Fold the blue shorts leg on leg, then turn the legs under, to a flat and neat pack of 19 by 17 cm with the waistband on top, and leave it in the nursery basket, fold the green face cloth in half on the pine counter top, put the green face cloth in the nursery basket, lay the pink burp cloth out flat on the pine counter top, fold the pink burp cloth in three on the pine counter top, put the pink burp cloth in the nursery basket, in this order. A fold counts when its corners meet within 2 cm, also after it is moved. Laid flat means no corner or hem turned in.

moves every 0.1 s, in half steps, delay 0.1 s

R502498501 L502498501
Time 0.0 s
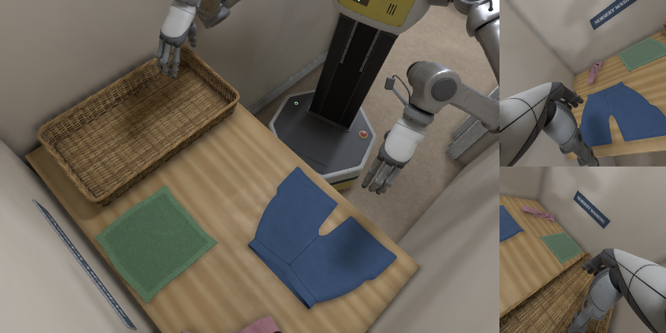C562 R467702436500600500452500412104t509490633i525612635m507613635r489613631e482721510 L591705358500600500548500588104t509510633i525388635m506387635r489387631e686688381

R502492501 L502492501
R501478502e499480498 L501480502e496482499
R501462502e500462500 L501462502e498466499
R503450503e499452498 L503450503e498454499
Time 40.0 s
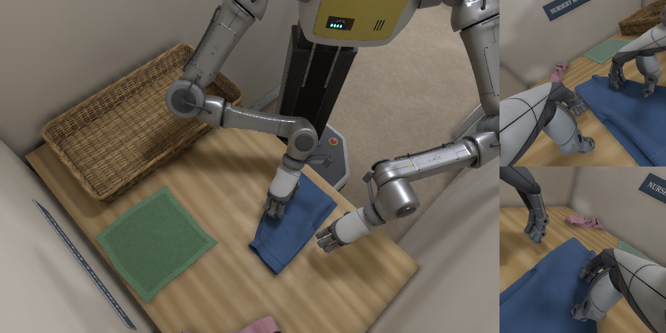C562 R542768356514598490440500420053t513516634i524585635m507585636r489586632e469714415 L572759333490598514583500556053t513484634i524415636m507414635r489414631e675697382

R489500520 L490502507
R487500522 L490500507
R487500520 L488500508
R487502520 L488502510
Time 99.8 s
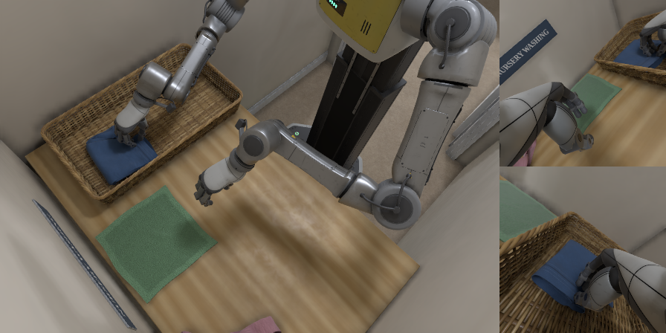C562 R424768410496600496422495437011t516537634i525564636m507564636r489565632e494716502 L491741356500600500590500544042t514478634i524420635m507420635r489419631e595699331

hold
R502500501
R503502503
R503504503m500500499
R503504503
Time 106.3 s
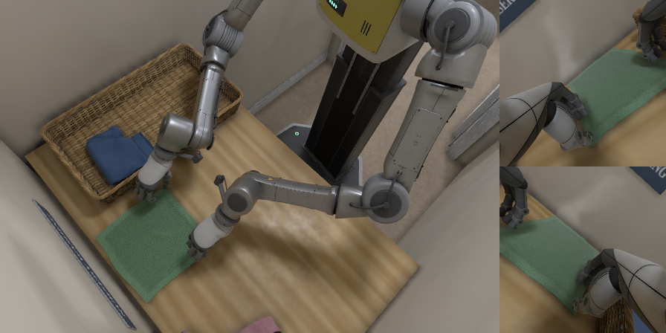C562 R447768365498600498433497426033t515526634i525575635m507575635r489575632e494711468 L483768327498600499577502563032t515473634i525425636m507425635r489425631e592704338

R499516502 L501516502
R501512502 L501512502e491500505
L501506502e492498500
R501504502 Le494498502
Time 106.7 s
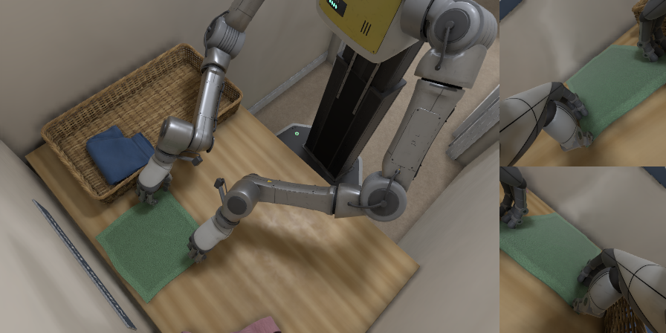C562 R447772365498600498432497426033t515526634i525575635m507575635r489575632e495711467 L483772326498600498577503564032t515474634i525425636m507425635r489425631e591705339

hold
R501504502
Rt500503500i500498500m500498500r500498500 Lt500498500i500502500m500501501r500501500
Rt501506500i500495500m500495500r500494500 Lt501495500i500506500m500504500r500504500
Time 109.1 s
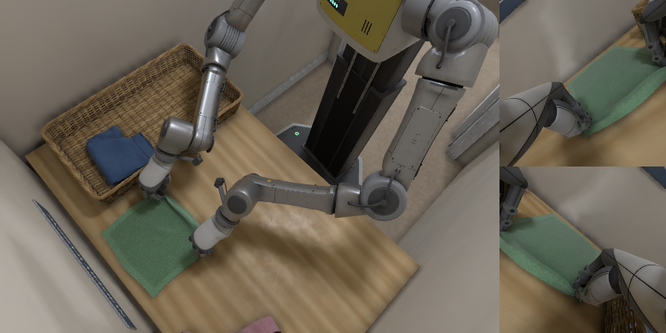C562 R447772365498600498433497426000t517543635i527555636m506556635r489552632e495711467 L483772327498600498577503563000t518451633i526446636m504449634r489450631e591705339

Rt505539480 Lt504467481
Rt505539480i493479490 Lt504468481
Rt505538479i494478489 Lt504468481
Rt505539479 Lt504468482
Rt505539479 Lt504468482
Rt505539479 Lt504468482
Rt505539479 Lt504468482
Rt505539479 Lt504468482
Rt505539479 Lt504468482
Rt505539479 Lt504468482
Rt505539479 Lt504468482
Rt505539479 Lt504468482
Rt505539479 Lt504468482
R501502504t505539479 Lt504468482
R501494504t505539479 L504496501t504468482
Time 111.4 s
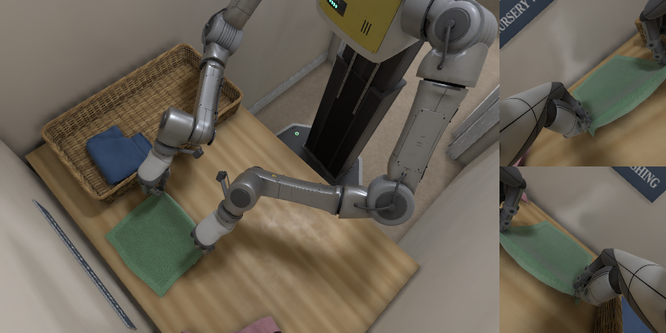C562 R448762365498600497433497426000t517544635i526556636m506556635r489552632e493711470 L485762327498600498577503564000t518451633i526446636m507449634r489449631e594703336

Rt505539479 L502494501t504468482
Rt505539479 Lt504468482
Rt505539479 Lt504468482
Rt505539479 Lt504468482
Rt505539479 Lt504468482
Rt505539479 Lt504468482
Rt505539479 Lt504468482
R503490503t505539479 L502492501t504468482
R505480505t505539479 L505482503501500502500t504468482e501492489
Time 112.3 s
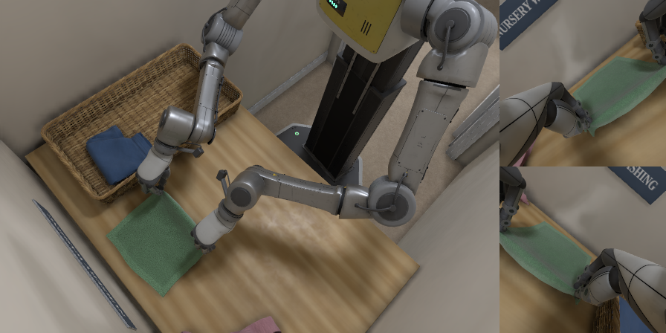C562 R448761365498600497433497426000t517544635i526556636m506556635r489552632e493711470 L485761327498600498577503564000t518451633i526446636m507449634r489449631e594702335

R508472506499500502500t505539479 L507472504499500502500t504468482
R510468506t505539479 L510466506t504468482
R512464505t505539479 L512462507t504468482
R514462506t505539479 L515462508t504468482
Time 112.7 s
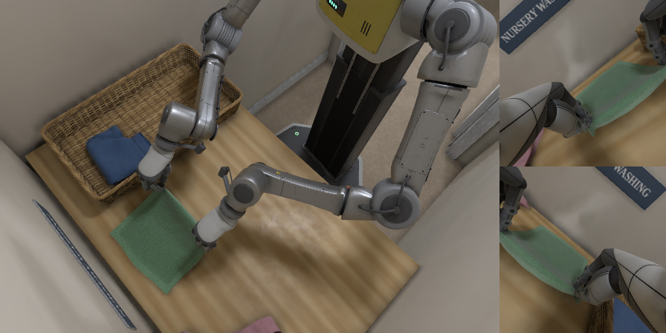C562 R450756365497600497433496426000t517544635i526556636m506556635r489552632e492711471 L486756327497600497577504564000t518451633i526446636m507449634r489449631e596701333

R515460508498500501500t505539479e491496507 L515462508499500502500t504468482
R515458510t505539479e490496509 L515458508t504468482
R518456512499500502500t505539479e494496508 L517456510t504468482
R520456513t505539479e495498505 L518456514t504468482
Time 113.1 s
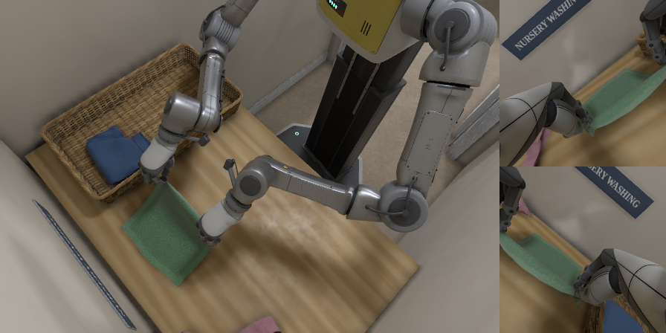C562 R452748367497600496433494426000t517544635i526556636m506556635r489552632e491711474 L489748328495600496577506564000t518451633i526446636m507449634r489449631e599699330

R522458513t505539479 L523458514498500501500t504468482
R522458513498500501500t505539479 L523458514t504468482
R523456514t505539479 L523456516498500501500t504468482
R526458518t505539479 L526456518499500502500t504468482e513486486
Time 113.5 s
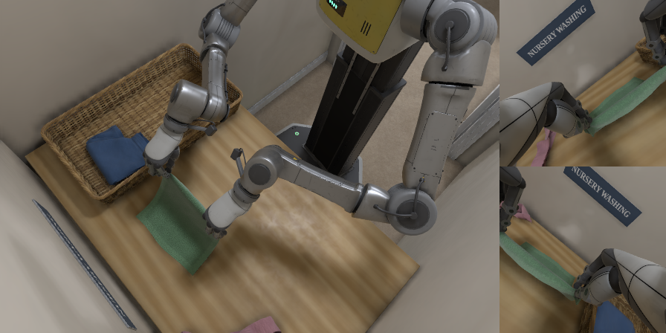C562 R457739369495600495433493426000t517544635i526556636m506556635r489552632e491711476 L493739331495600496576507564000t518451633i526446636m507449634r489449631e602697328

R529458521499500502500t505539479 L528458519t504468482
R531456521t505539479 L531456521t504468482
R533458522t505539479 L533458522498500501500t504468482
R534460524500500500500t505539479 L534460524t504468482
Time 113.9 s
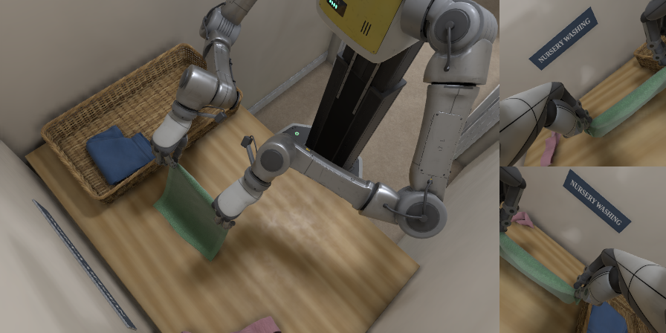C562 R462730373494600493433491426000t517544635i526556636m506556635r489552632e491712478 L499730335493600495576509564000t518451633i526446636m507449634r489449631e606695326

R534464524498500501500t505539479 L534464524t504468482
R532466524t505539479 L532466524498500501500t504468482
R532472526t505539479 L532470526t504468482
R532474524t505539479e500500506 L530474525t504468482
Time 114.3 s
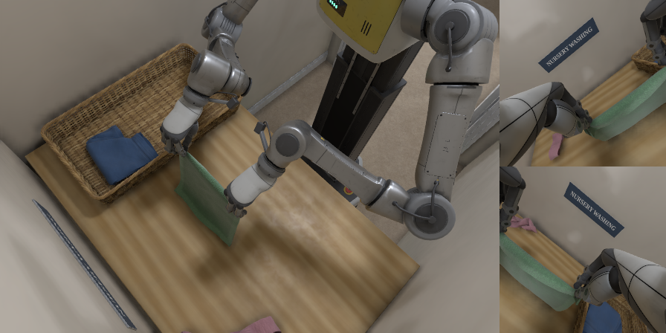C562 R469722377493599492433490426000t517544635i526556636m506556635r489552632e492713480 L506722339492599493576510564000t518451633i526445636m507449634r489449631e609695325

R530478525t505539479 L530478525t504468482
R527482524t505539479 L529482523t504468482e509496495
R527486524500500500500t505539479 L527486524t504468482
R527488522t505539479 L525488524t504468482
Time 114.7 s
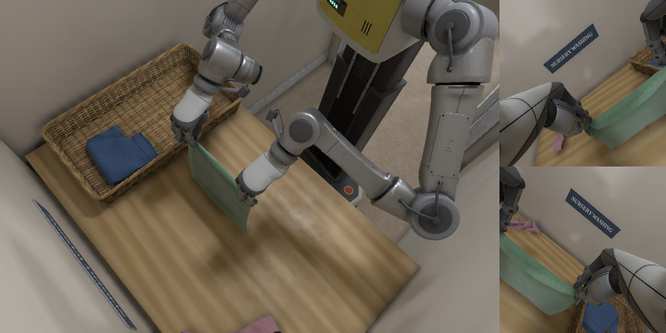C562 R475718382493599492433490426000t517544635i526556636m506556635r489552632e493714482 L512718344492599493576511564000t518451633i526445636m507449634r489449631e612694325

R525490522t505539479 L525492522t504468482
R522492521t505539479 L522492521t504468482
R516494514t505539479 L514494515t504468482
Rt505539479 Lt504468482
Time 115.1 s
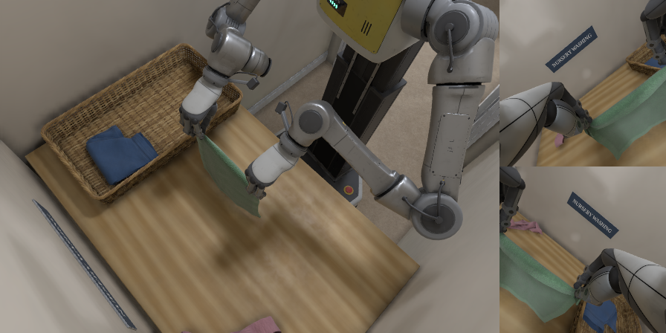C562 R480716387493599492433489426000t517544635i526556636m506556635r489552632e495716483 L517716348492599493576511564000t518451633i526445636m507449634r489449631e613695325

Rt505539479 Lt504468482
Rt505539479 L501498502t504468482
Rt505539479 Lt504468482
Rt505539479 Lt504468482
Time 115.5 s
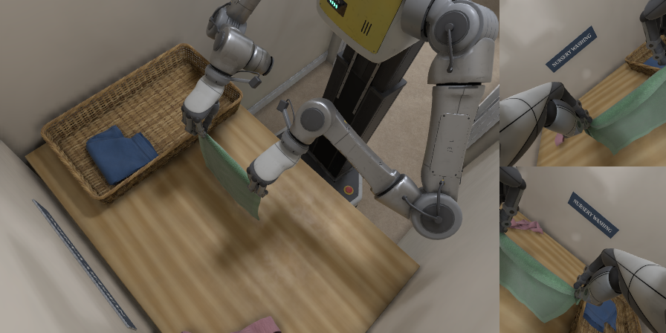C562 R481716387493599492433490426000t517544635i526556636m506556635r489552632e495716483 L518716349492599493576510564000t518451633i526445636m507449634r489449631e613696325

Rt505539479 L503498503t504468482
Rt505539479 Lt504468482
Rt505539479 L501498504t504468482
Rt505539479 Lt504468482
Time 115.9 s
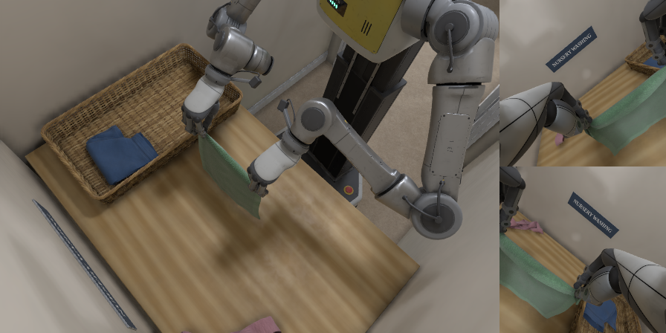C562 R481715387493599492433490426000t517544635i526556636m506556635r489552632e495716483 L518716349492599493576510564000t518451633i526445636m507449634r489449631e614696325

Rt505539479 Lt504468482
Rt505539479 Lt504468482
Rt505539479 Lt504468482
Rt505539479 Lt504468482
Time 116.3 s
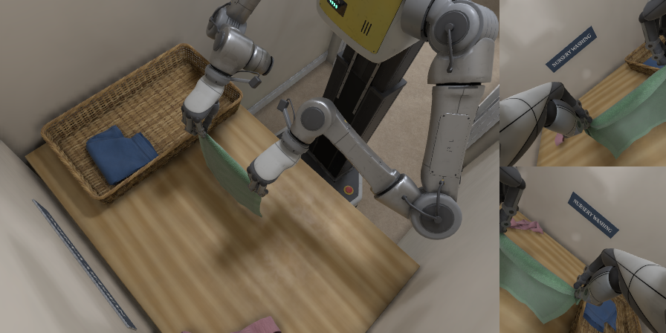C562 R481716387493599492433490426000t517544635i526556636m506556635r489552632e495716483 L518716349492599493576510564000t518451633i526446636m507449634r489449631e613696325

Rt505539479 Lt504468482
Rt505539479 Lt504468482
Rt505539479 Lt504468482
Rt505539479 Lt504468482
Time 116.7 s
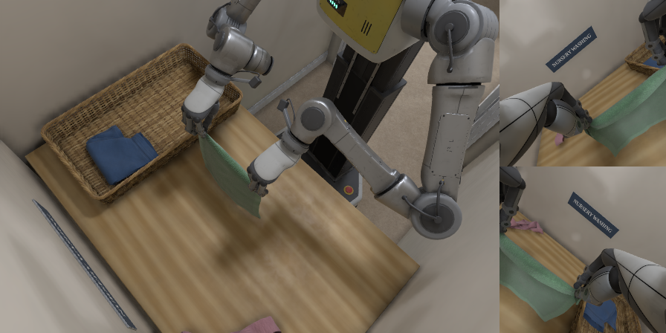C562 R481716387493599492433490426000t517544635i526556636m506556635r489552632e495716483 L518716349492599493576510564000t518451633i526446636m507449634r489449631e613696325

Rt505539479 Lt504468482
Rt505539479 Lt504468482
Rt505539479 Lt504468482
Rt505539479 Lt504468482
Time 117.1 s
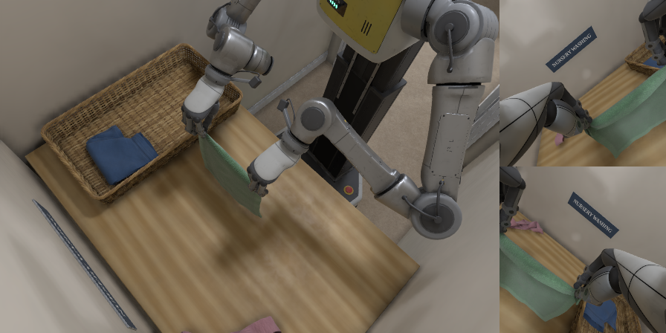C562 R481716387493599492433490426000t517544635i526556636m506556635r489552632e495716483 L518716349492599493576510564000t518451633i526446636m507449634r489449631e613696325

Rt505539479 Lt504468482
Rt505539479 Lt504468482
Rt505539479 Lt504468482
Rt505539479 Lt504468482
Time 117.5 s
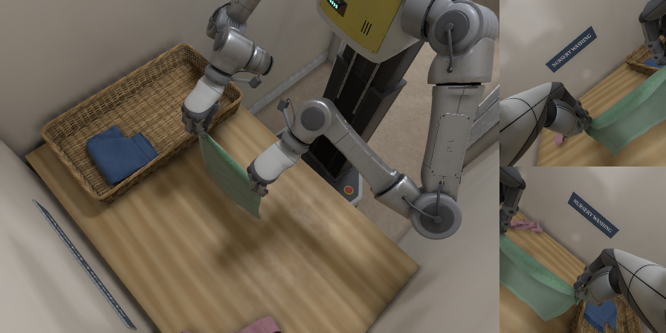C562 R481716387493599492433490426000t517544635i526556636m506556635r489552632e495716483 L518716349492599493576510564000t518451633i526446636m507449634r489449631e613696325

Rt505539479 Lt504468482
Rt505539479 Lt504468482
Rt505539479 Lt504468482
Rt505539479 Lt504468482
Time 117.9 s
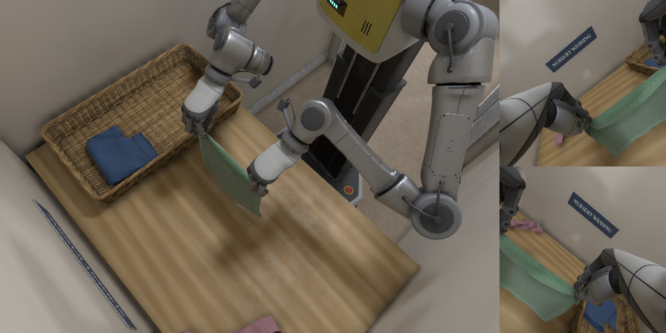C562 R481716387493599492433490426000t517544635i526556636m506556635r489552632e495716483 L518716349492599493576510564000t518451633i526445636m507449634r489449631e613696325

R501504502t505539479 L501502502t504468482
R498510501t505539479 L498510499t504468482
R495516497t505539479 L495518497t504468482
R493520496t505539479 L495520495t504468482
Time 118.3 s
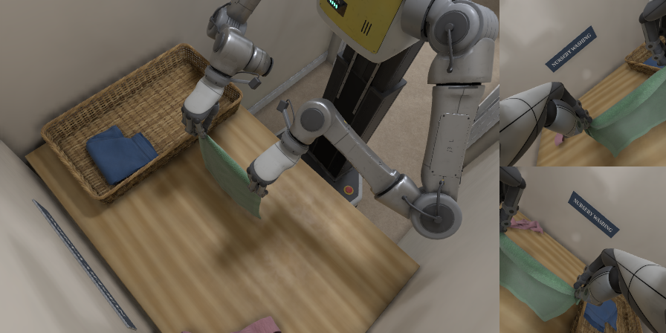C562 R481717387493599492433490426000t517544635i526556636m506556635r489552632e496716484 L517717349492599493576510564000t518451633i526445636m507449634r489449631e614696326

R492524494t505539479 L492522494t504468482
R490524493t505539479 L490522493t504468482
R489522491t505539479 L489522491t504468482
R487522489t505539479 L487522489t504468482e501498498
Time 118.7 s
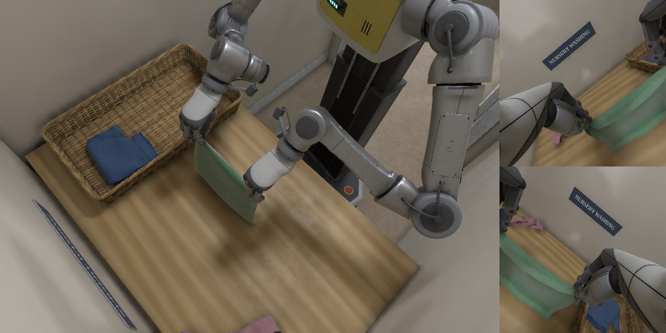C562 R479722385493599492433490426000t517544635i526556636m506556635r489552632e497717485 L516722347492599493576510564000t518451633i526445636m507449634r489449631e615697327

R484522486t505539479 L484522486t504468482
R481520484t505539479 L481522483t504468482
R479520483t505539479 L478520481t504468482
R478518479t505539479 L478518481t504468482
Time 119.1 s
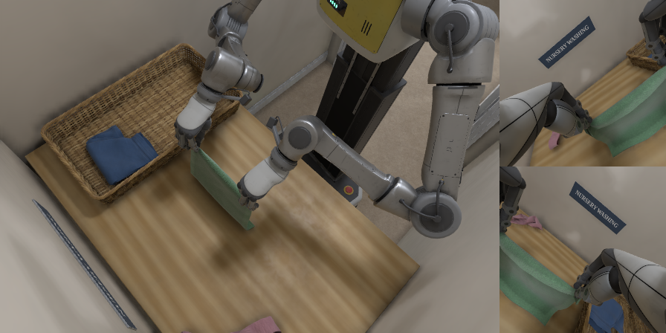C562 R476727382493600493433490426000t517544635i526556636m506556635r489552632e496717484 L512727344493599493576510564000t518451633i526445636m507449634r489449631e614697327

R476518480t505539479e487490489 L478516479t504468482
R476518480t505539479 L478518479t504468482
R476518480t505539479 L476518480t504468482
R478518481t505539479 L478518481t504468482
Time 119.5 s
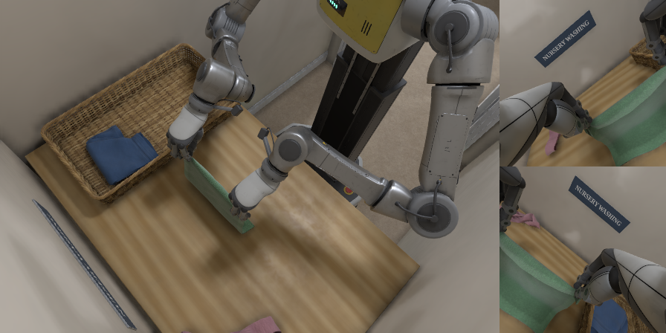C562 R470731377493600493433490426000t517544635i526556636m506556635r489552632e494715482 L507731339493599493576510564000t518451633i526445636m507449634r489449631e612697327

R479518483t505539479 L478516481t504468482
R479516483500500500500t505539479 L480516481502500499500t504468482
R481514483t505539479 L481516483t504468482e484494496
R481514483502500499500t505539479 L481514483t504468482
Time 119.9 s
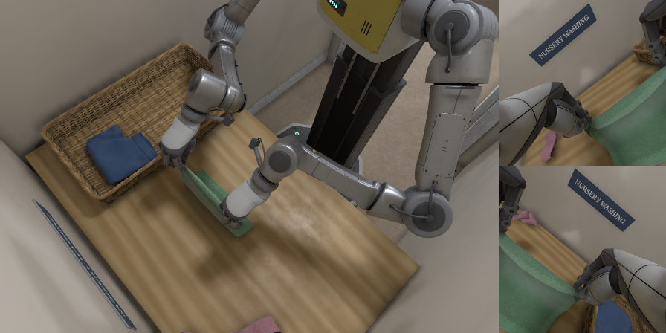C562 R466735372494600493433490426000t517544635i526556636m506556635r489552632e494714479 L502735334493600494576509564000t518451633i526445636m507449634r489449631e610697327

R483514484t505539479 L483514484500500500500t504468482
R484512486501500498500t505539479 L484512488502500499500t504468482
R485510490t505539479 L487510489501500498500t504468482
R487508491t505539479 L487508489t504468482
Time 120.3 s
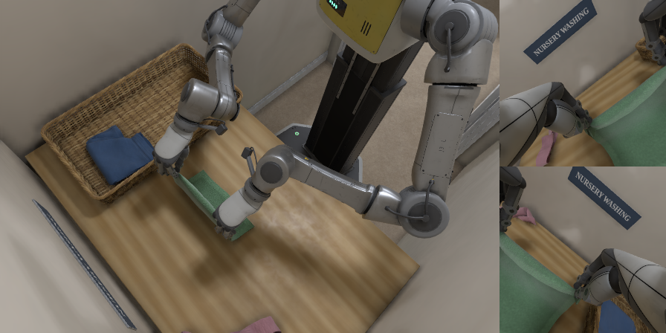C562 R462739368495600495433492426000t517544635i526556636m506556635r489552632e493712475 L498739330494600495577508564000t518451633i526446636m507449634r489449631e607697327

R492508494t505539479 L490506494t504468482
R498502499500500500500t505539479 L498502499t504468482
R501498502t505539479 Lt504468482
Rt505539479 Lt504468482
